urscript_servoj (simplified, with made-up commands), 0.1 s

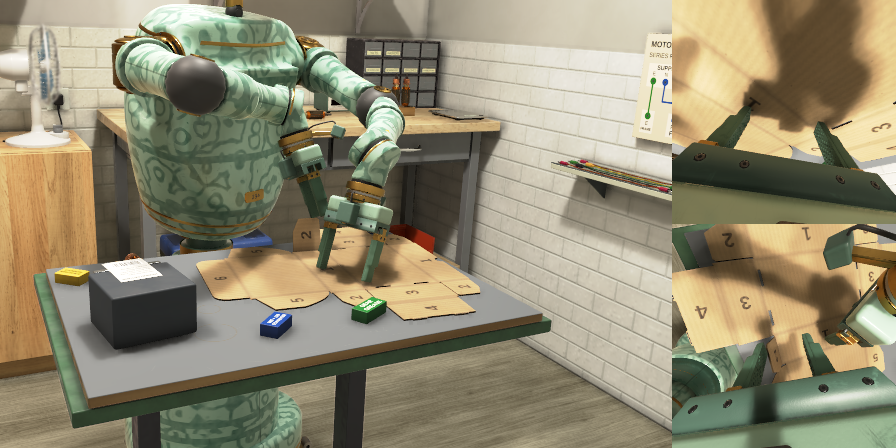R joints 100 28 -105 134 87 -101 83, 395 -75 98, 40 5 -92, 79 -53 31, 50. L joints 85 -12 -92 49 109 -75 -11, 524 -162 33, 0 -36 -93, 100 -1 0, 89. Torso joints 276. Base. Camera 1216 -1136 453, -57 78 -27, 80 60 4
right: servoj([1.7394, 0.4955, -1.8320, 2.3465, 1.5231, -1.7713, 1.4542])
right: rq_move(139)
left: servoj([1.4771, -0.2087, -1.5989, 0.8608, 1.9055, -1.3045, -0.1848])
left: rq_move(49)
set_torso([0.276])
set_base([0.000, 0.000, 0.0000])

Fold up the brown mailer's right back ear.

right: servoj([1.7118, 0.5382, -1.8365, 2.2573, 1.6005, -1.7245, 1.3166])
right: rq_move(190)
left: servoj([1.4650, -0.2231, -1.6086, 0.8323, 1.8963, -1.3073, -0.2048])
left: rq_move(46)
set_torso([0.275])
